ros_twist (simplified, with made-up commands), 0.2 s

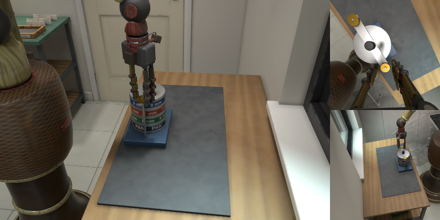R 505 -24 212, 0 0 -100, 87 -49 0, 44. Base. Camera 696 -813 709, -12 81 -57, 99 13 -3

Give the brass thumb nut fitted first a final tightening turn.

twist: {linear: {x: 0.002, y: 0.000, z: 0.092}, angular: {x: 0.00, y: 0.00, z: 0.00}}
gripper: {position: 0.060}
cmd_vel: {linear: {x: 0.000, y: 0.000}, angular: {z: 0.00}}
